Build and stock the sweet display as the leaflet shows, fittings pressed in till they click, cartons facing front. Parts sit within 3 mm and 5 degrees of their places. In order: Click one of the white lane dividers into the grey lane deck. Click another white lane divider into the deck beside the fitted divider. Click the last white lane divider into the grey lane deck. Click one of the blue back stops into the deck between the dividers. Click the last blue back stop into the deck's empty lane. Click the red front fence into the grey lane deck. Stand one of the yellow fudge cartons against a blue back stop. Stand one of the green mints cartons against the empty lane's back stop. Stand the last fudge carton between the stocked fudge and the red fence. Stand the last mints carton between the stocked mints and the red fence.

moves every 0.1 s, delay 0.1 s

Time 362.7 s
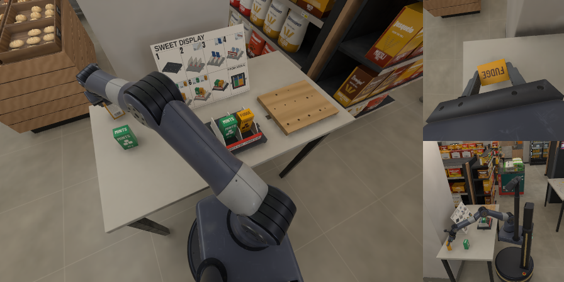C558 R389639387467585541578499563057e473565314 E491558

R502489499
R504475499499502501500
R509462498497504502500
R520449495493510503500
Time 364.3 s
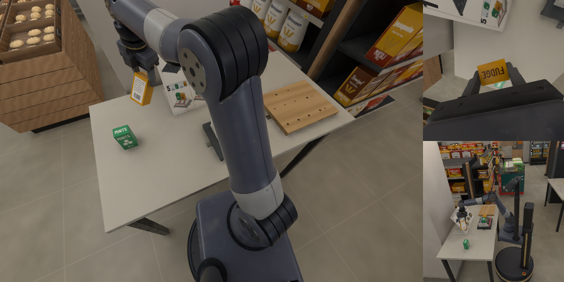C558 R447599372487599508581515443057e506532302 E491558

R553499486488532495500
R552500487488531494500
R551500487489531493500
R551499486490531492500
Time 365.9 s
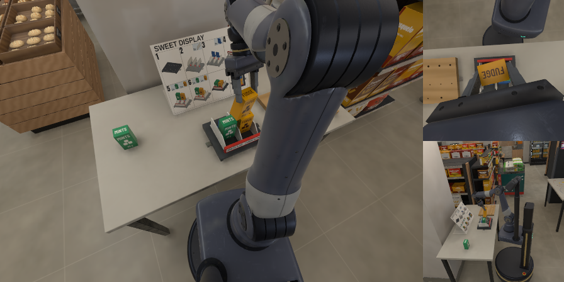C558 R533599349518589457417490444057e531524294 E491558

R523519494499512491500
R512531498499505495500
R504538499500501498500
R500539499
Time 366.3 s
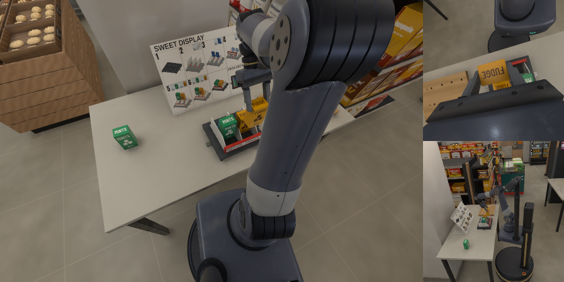C558 R542609347521585452409499458057e533525298 E491558

R499534499
R500522500
R500510500
R500503500
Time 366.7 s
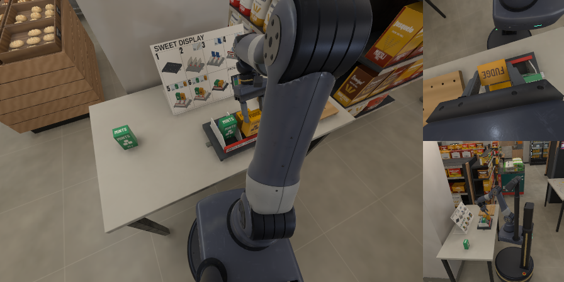C558 R541622347522585453409499458057e533528303 E491558

hold
hold
hold
hold
hold
R500500499
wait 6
R499501501
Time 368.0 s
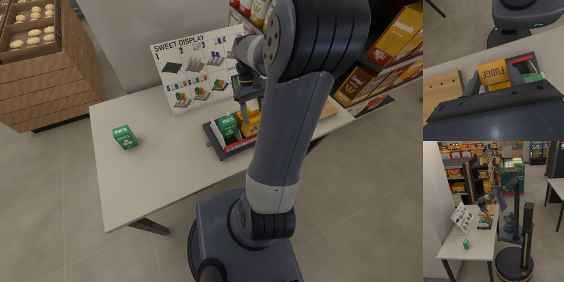C558 R541622347521586453409499458057e533528304 E491558

R498502502
R498502502
R499503502500500499500
R500506501
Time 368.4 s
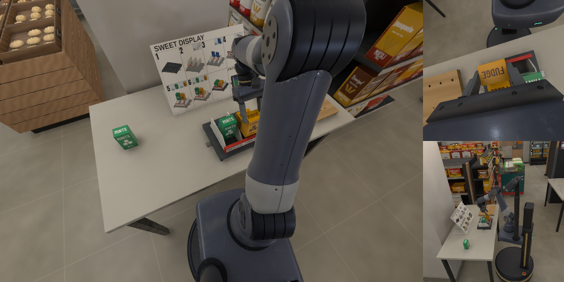C558 R540623348522585453409500458057e533528305 E491558

R500510500
R500514499
R500516499
R501515499
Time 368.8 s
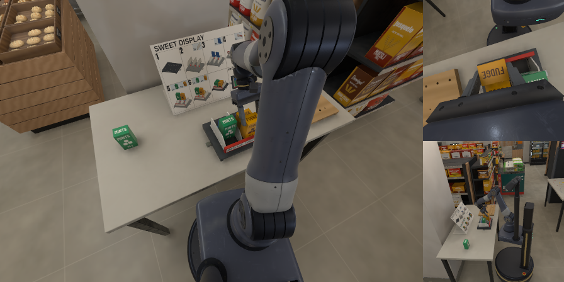C558 R540628348522585453409500458057e532530307 E491558

R501513499
R501509499
R500505500
hold
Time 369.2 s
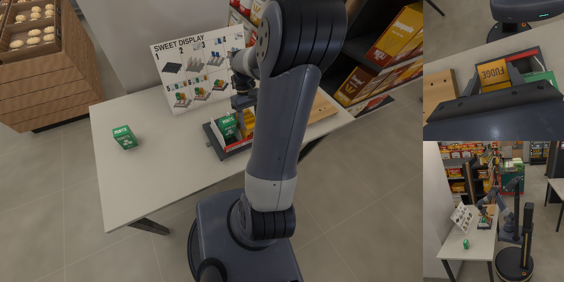C558 R540633348522585453409500458057e532531310 E491558

hold
R500499499
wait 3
R501500500500500500508
hold
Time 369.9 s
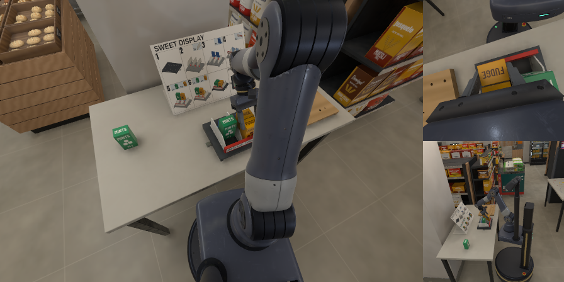C558 R540633348522585453409500458057e532531310 E491558

hold
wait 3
R500498499
R500494499
R500487500
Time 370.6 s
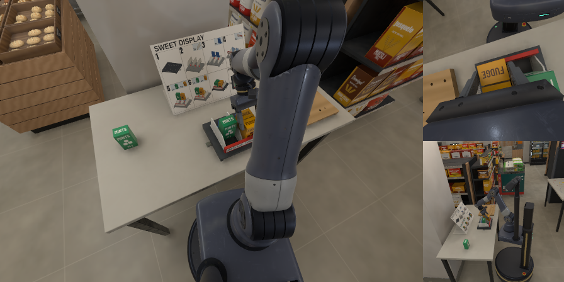C558 R540633348522585453409500458065e532531311 E491558

R500475500
R498468499500499502513
R492471498500495504500
R483480498500489507500
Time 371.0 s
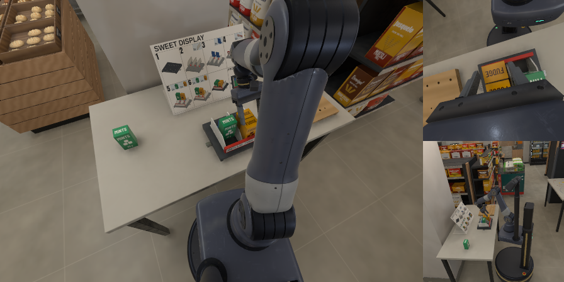C558 R540624348522586453410499457067e532529306 E491558

R471491497501481512500
R463497496502476515500
R459500496502473516500
R458501497502472515500
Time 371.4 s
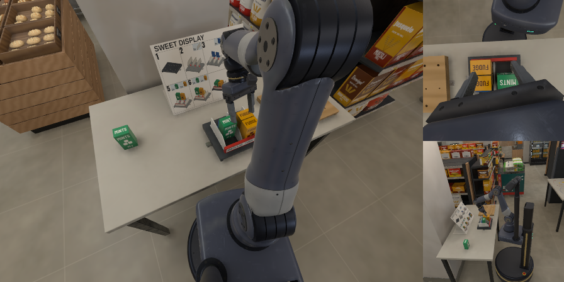C558 R528619347519590460425487436078e530526299 E491558

R457501496503472515500
R457501496504471514500
R457500496504470513500
R457500496504470513500
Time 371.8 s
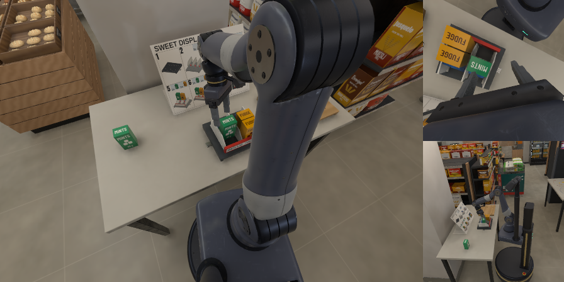C558 R510619346514595471463478410078e526524293 E491558

R458500496504471512500
R458500497505470510500
R457500497506469509500
R458500496506469509500
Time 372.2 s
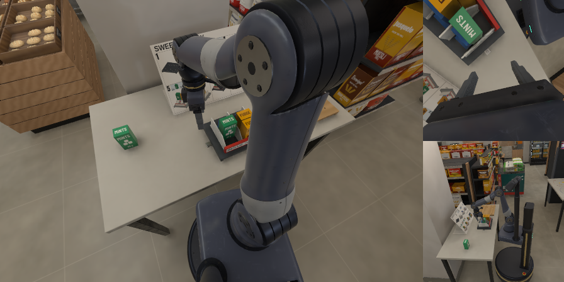C558 R491619345509598483510482402078e522524290 E491558

R458500496506469508500
R457499497507469507500
R457499497508469506500
R458500496508469505500
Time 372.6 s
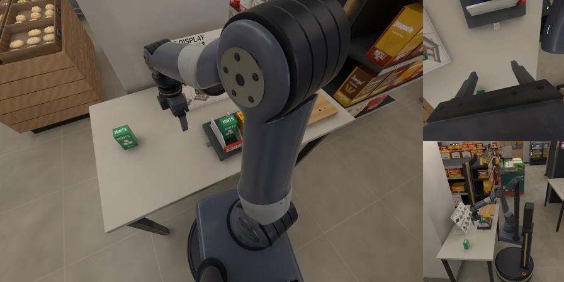C558 R472619343503600496555495417078e518524287 E491558

R459500496508469503500
R458499497509469502500
R457499497509470502500
R458500496509469501500
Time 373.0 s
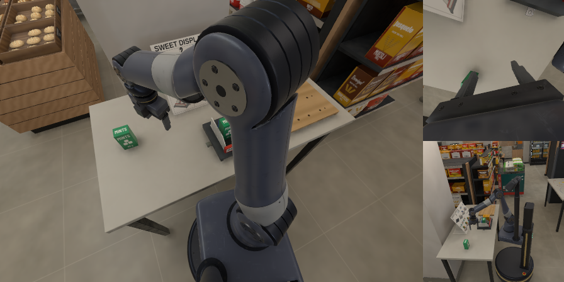C558 R454619342497600509587506451078e512525287 E491558

R458502496510469500500
R458506497511470499500
R457515497511469497500
R460520496511471497500
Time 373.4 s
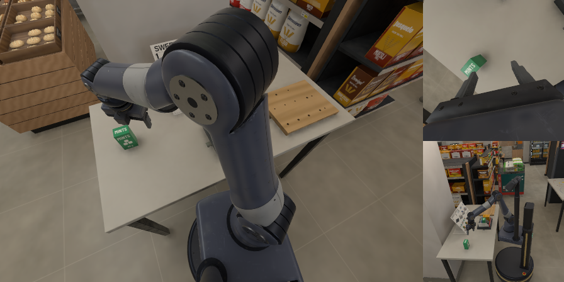C558 R435621341491597521599510496078e503528287 E491558

R465518497510475497500
R473511497508481497500
R484505498505488498500
R493500499502494500500
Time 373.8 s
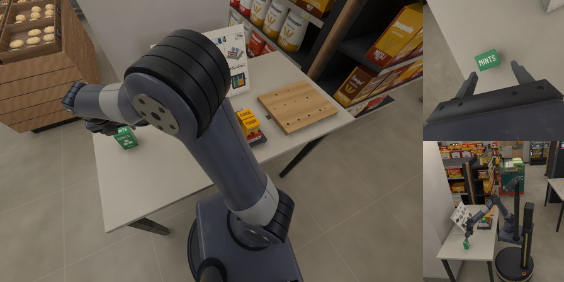C558 R419628339487594531594501534078e493533288 E491558

hold
hold
hold
hold
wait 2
